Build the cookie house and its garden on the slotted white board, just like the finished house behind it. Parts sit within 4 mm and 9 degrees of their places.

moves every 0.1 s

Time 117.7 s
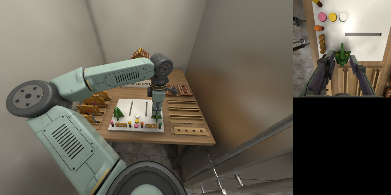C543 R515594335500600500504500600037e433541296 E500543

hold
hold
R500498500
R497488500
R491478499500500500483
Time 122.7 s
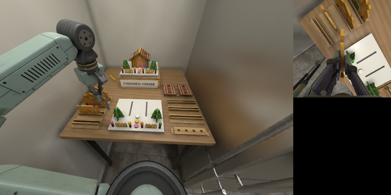C543 R450570336491599507563500578008e419539254 E500543

R558504516500526499500e506498535
R558504516500527499500
R557504516500527499500
R557504515500526499500
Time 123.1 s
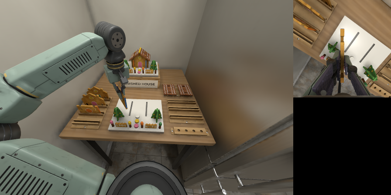C543 R474572343494599510588500548008e422538270 E500543

R558506515500527499500
R554509515501527500500
R545519513501524500500
R533529509500519499500
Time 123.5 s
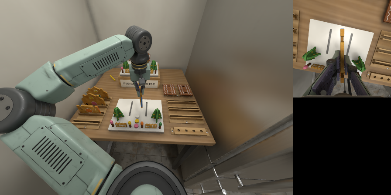C543 R496576349498599512599501512008e429540288 E500543

R521537505500514499500e501517515
R510539503501509499500
R503532501501505500500
R500522500501503500500
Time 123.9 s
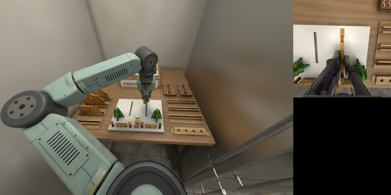C543 R502592350500599512600500497008e429548293 E500543

R499511500
hold
R500500500
hold
R500500500
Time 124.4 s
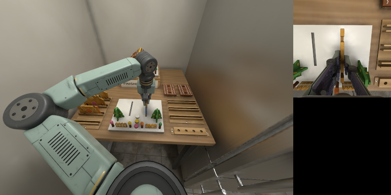C543 R502595350501599512600500496008e428549292 E500543

R500503500
R500506499500500499500
R500508499
R499508500
